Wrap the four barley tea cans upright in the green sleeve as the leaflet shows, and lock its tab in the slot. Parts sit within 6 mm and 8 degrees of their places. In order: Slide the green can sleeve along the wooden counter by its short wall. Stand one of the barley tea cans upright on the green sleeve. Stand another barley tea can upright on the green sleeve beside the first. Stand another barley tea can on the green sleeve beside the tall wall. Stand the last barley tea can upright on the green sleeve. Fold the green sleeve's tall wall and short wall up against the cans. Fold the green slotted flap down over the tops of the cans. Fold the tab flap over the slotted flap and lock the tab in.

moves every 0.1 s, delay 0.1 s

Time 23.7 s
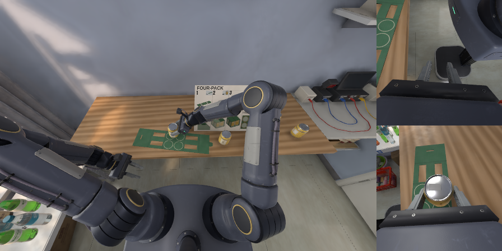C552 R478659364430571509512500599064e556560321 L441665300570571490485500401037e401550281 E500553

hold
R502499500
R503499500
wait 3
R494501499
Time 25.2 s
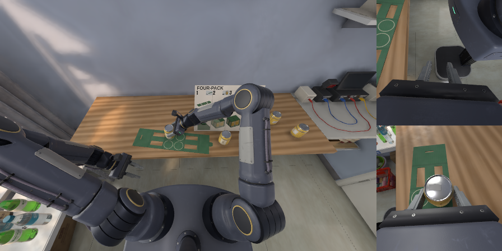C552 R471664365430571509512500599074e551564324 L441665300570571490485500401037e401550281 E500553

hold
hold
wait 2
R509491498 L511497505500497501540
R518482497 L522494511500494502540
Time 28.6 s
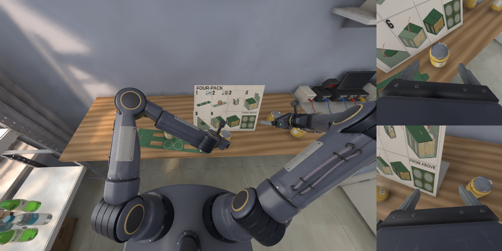C552 R628646375471570565591500541095e603557293 L549650344548571552573500432095e453573330 E500553

R553507511500508499500
R548508511500506499500
R537507509500504499500
R525505506500503499500
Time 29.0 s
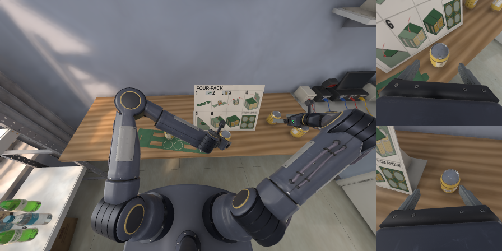C552 R652650380477571567595501532095e610570299 L549650344548571552573500432095e453573330 E500553

R512501503
hold
hold
hold
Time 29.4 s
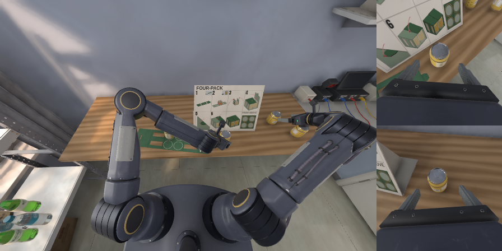C552 R655650381479571567595500530095e611573300 L549650344548571552573500432095e453573330 E500553

hold
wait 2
R497498499
hold
hold
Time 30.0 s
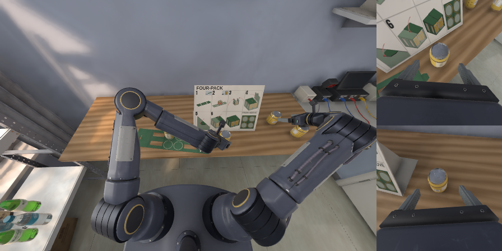C552 R654650381479571567595500530095e611572300 L549650344548571552573500432095e453573330 E500553

hold
R497506505 L503506504
R495513511 L508513510
R492519517 L512519514
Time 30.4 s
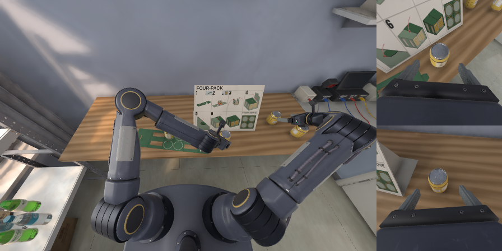C552 R654652383479571567595500530095e611575302 L550652346548571552573500432095e454576331 E500553

R492520519 L513521515
R492520518 L512520513
R493517515 L511517512
R494512512 L509513509
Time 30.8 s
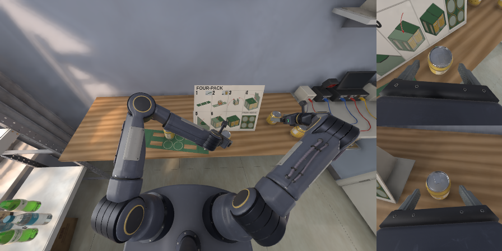C552 R651661391479571567595500530095e611582306 L556661352548571552573500432095e460583333 E500553

R495509509 L506510507
R497504505 L502505503
hold
hold
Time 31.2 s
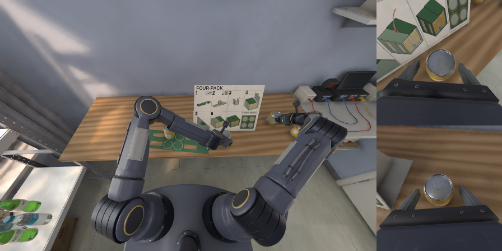C552 R650665394479571567595500530095e611586308 L558665354548571552573500432095e462586334 E500553

R499499498501500500460 L499498499500500500460
R499499499
hold
hold
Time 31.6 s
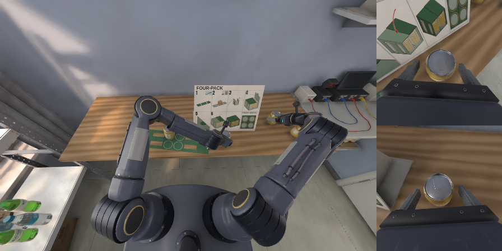C552 R650665394479570568595500530079e611586308 L558665354548571552573500432087e462585334 E500553

hold
hold
hold
hold
R498488497 L497489498
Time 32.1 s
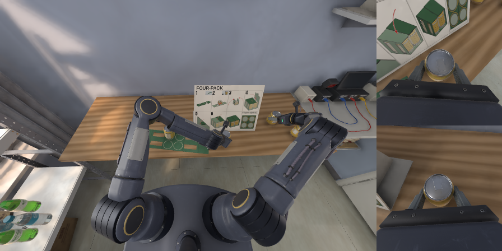C552 R650665395479570568595500530064e611586308 L558664354548571552573500432064e462585334 E500553

R495476493 L493479497
R487466483499498500500 L479472494501499499500
R479463472498496500500 L464472490501498499500
R472466466498493499500 L454479488500498499500e460481492
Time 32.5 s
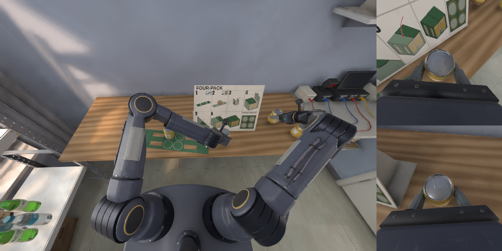C552 R646655390478571567595500532064e607572303 L552656353548571552574500433064e453577331 E500553

R467470464498491499500 L449486487500498500500e456486491
R460476465498489499500 L447493487500498500500e457487488
R455480468498488500500 L447497487500498500500e457488486
R451485472499487500500 L446499488
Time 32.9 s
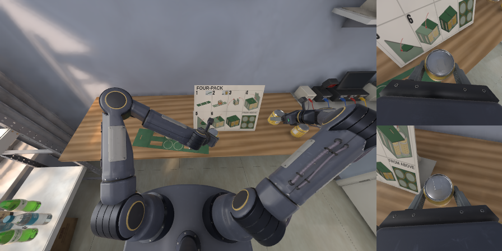C552 R632644375470573561590500544064e601555293 L531651348546571554576500435064e434570326 E500553

R448489477499487500500 L447500489500499500500
R445492481500487500500 L446502491500498500500
R443494484500487500500 L445502492
R443497487500488501500 L445503493500499500500
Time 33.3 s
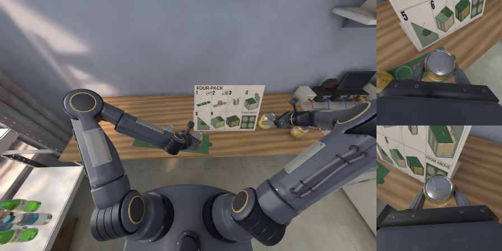C552 R610640366460574554580500560064e595546286 L508652344545571555577500437064e414566316 E500553

R443498489501488501500 L445504494500498500500
R442498491501488501500 L446506497
R443498492501489502500 L447507499500498500500
R442499493501489502500 L448509501500498500500
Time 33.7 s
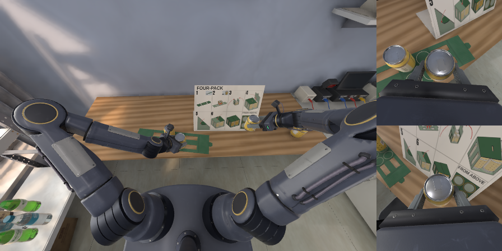C552 R583640362449573546567500574064e591542283 L483655342544571555579499438064e397564299 E500553

R444499494501490501500 L453510502500498500500
R445499495501490501500 L464509502
R451499495501491501500 L476506501
R462499496500493501500 L488503501501499501500
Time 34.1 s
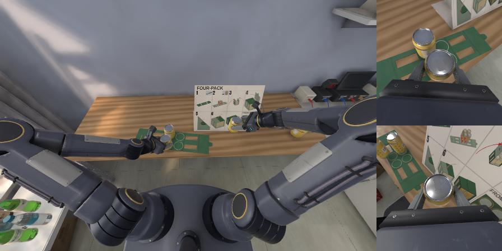C552 R562640361443572540557500582064e588541284 L468658343543571556580499440064e388565287 E500553

R473498497500495501500
R488498498
hold
hold
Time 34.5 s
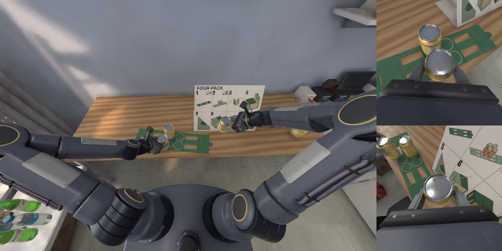C552 R552640360440571536552501585064e586541285 L466659344542571557580500440064e388566286 E500553

L500499499500500499500
R500499499
hold
L500498498
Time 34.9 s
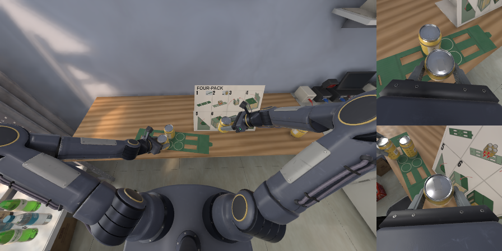C552 R552640360440571536552501585064e586541285 L466659344543570557580499440064e387566286 E500553

hold
R501499498
R502499498
hold
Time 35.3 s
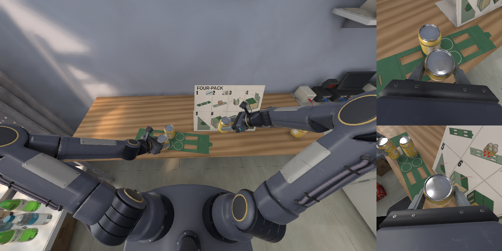C552 R553640360440571536552501585064e587541285 L466659343543570557580499440064e387566286 E500553

hold
R500499499
hold
L502501502
L506504507
L509506511
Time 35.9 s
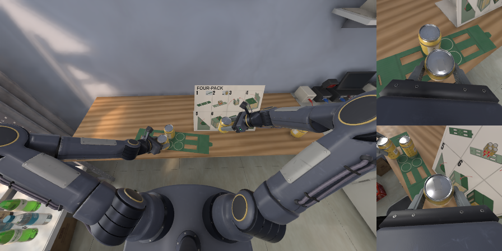C552 R553640360440571536552501585064e587541285 L467660345543570557580499440064e387568289 E500553

L509506512
L507506509
L504506504
L502505501500500500510
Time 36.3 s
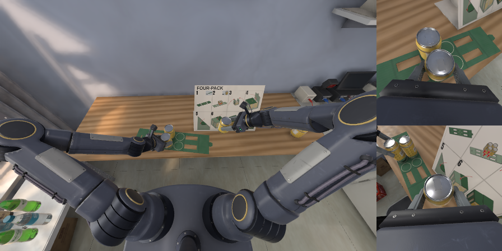C552 R553640360440571536552501585064e586541285 L470663349543571557580499440064e388572295 E500553

L501502499500500500507
L500500499
hold
hold
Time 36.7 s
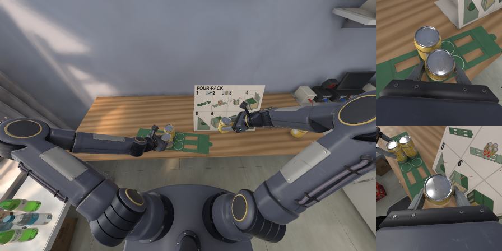C552 R553640360440571536552501585064e587541285 L470664349543571557580499440071e388573296 E500553

hold
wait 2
R491501500500498500500 L495491493
R480505500500496500500 L489482486500500500477
R467509500501494500500 L484473479
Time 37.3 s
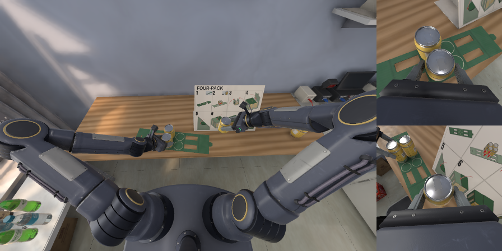C552 R548641360439571534550501587064e586542287 L468660347543571557580499440071e388568290 E500553

R459510500501492501500 L482471477501502500500
R453511500501489501500 L484475483501508500500
R450511501501488501500 L487481490501515499500
R449511501501488501500 L489487497501519499500
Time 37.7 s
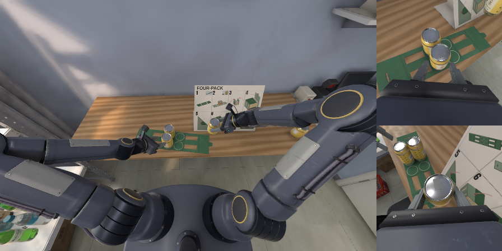C552 R529647361434570526536500593064e583546297 L461650340549570552573500432048e391555272 E500553

R449511501501488501500 L489491500501520499500
R450513500500488500500 L490493504500520499500
R452514500500489500500 L491495506500519500500
R457516500500492500500 L492499509500519500500
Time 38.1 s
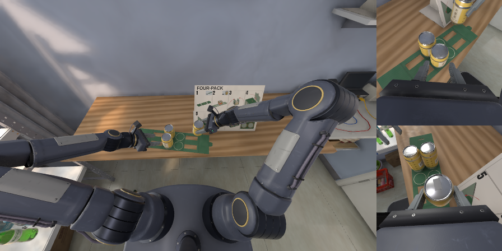C552 R510652361430570515521500598064e575552310 L457647341561569538554500416048e392554270 E500553

R461516500501493500500 L492502510500519501500
R471512500501495500500 L492506512500519501500
R481508500500497500500 L493509514500519501500
R491504500 L493514517500519501500
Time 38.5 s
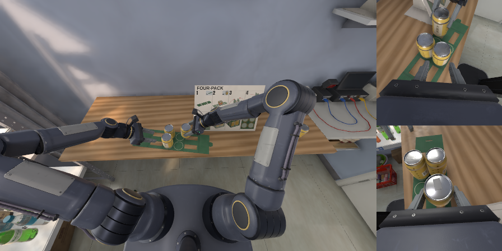C552 R494659362430570509512500599064e568558317 L453650347569570517524500403048e389560279 E500553

L492518519500519501500
L492523519500518501500e494536536
L492526519500517501500
L494525516500513500500
